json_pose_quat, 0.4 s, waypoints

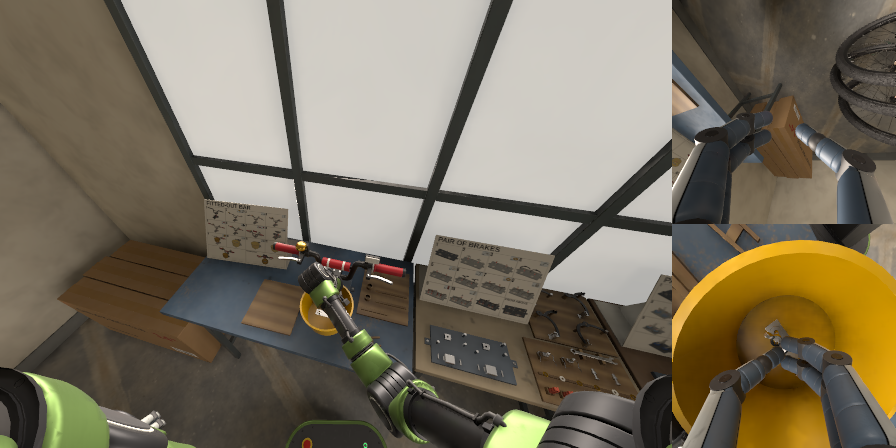R 501 22 892, -15 1 -99, -71 70 11, 0, tips 0 -7 145, 12 5 147, -12 3 145. L 150 473 942, 34 13 -93, -74 65 -18, 25, tips 0 22 145, 12 -21 147, -12 -21 147. Base. Camera 115 2 1703, 72 1 -69, 1 -100 0
{"right": {"position": [0.501, 0.022, 0.892], "rotation": [0.067, 0.388, -0.919, -0.033], "gripper": 0.000, "thumb": [0.000, -0.007, 0.145], "index": [0.012, 0.005, 0.147], "middle": [-0.012, 0.003, 0.145]}, "left": {"position": [0.150, 0.473, 0.942], "rotation": [0.186, -0.416, 0.890, -0.013], "gripper": 0.025, "thumb": [0.000, 0.022, 0.145], "index": [0.012, -0.021, 0.147], "middle": [-0.012, -0.021, 0.147]}, "base": [0.000, 0.000, 0.000]}

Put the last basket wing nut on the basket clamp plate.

{"right": {"position": [0.499, 0.023, 0.875], "rotation": [0.048, 0.388, -0.920, -0.024], "thumb": [0.000, -0.003, 0.143], "index": [0.012, -0.001, 0.144], "middle": [-0.012, 0.002, 0.145]}, "left": {"position": [0.150, 0.474, 0.942], "rotation": [0.187, -0.416, 0.890, -0.013], "thumb": [0.000, 0.021, 0.145], "middle": [-0.012, -0.020, 0.146]}}
